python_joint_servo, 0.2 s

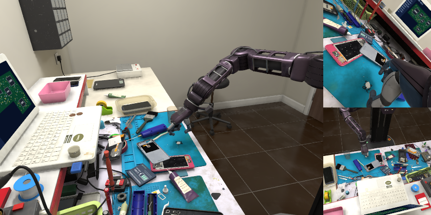R joints 90 72 -109 104 60 -41 42, 509 -320 805, 0 0 -100, 100 9 0, 27, tips 13 12 91, 13 66 91, 6 37 62, -8 34 56, -17 33 50. Torso joints 565. Camera 718 367 1281, -18 -88 -44, -98 21 -3
arm.servo_j([1.572, 1.265, -1.897, 1.818, 1.052, -0.715, 0.728])
arm.gripper.move(0.027)
arm.move_thumb(0.013, 0.012, 0.091)
arm.move_index(0.013, 0.066, 0.091)
arm.move_middle(0.006, 0.037, 0.062)
arm.move_ring(-0.008, 0.034, 0.056)
arm.move_little(-0.017, 0.033, 0.050)
torso.move(0.565)

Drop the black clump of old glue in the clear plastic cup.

arm.servo_j([1.565, 1.263, -1.898, 1.816, 1.045, -0.710, 0.733])
arm.gripper.move(0.019)
arm.move_thumb(0.013, 0.015, 0.092)
arm.move_index(0.014, 0.061, 0.090)
arm.move_ring(-0.008, 0.034, 0.055)
arm.move_little(-0.017, 0.033, 0.051)
